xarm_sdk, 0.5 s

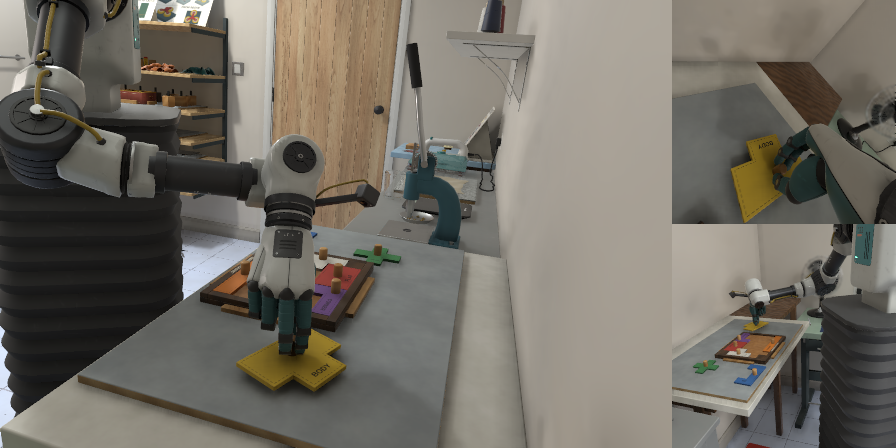R 306 -595 887, 0 0 -100, -21 -98 0, 9, tips 15 34 124, 24 58 125, 6 59 125, -10 40 63, -21 39 57. Base. Camera 200 -1107 1204, 27 92 -30, 96 -26 8
arm.set_servo_cartesian([306.2, -595.1, 887.5, 179.9, 0.2, -12.1])
arm.set_gripper_position(83)
arm.move_thumb(14.7, 33.8, 123.8)
arm.move_index(23.6, 57.8, 125.1)
arm.move_middle(5.9, 58.5, 124.6)
arm.move_ring(-9.7, 40.0, 63.4)
arm.move_little(-21.1, 39.2, 57.3)
base.move(0.0, 0.0, 0.0)

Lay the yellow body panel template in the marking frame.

arm.set_servo_cartesian([306.4, -595.5, 936.3, 179.9, 0.1, -12.1])
arm.set_gripper_position(0)
arm.move_thumb(15.8, 40.0, 122.8)
arm.move_index(23.0, 55.2, 124.1)
arm.move_middle(5.8, 57.0, 123.9)
arm.move_ring(-9.7, 40.9, 58.9)
arm.move_little(-20.8, 40.0, 53.7)
base.move(0.1, 0.1, 0.0)
